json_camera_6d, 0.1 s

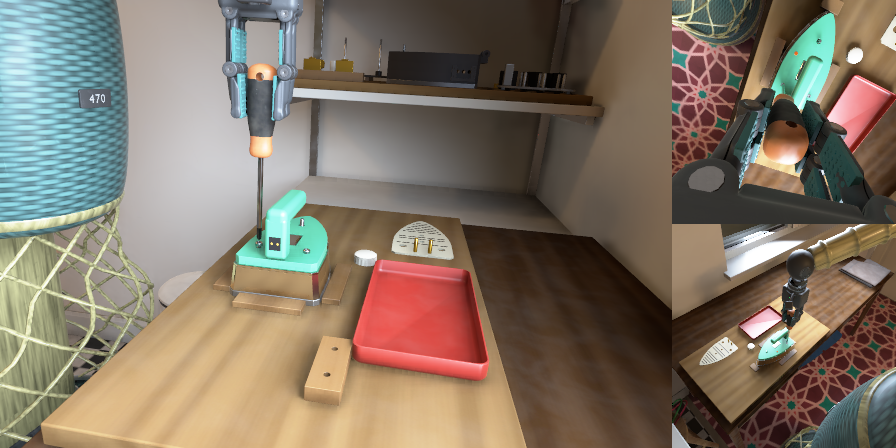R -83 -137 520, -5 95 31, 100 7 -3, 31. Camera 280, 5 -95 -31
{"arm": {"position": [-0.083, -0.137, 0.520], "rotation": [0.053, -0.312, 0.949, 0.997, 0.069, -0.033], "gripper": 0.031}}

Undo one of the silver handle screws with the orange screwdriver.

{"arm": {"position": [-0.084, -0.137, 0.518], "rotation": [0.508, -0.246, 0.826, 0.860, 0.205, -0.468], "gripper": 0.021}}
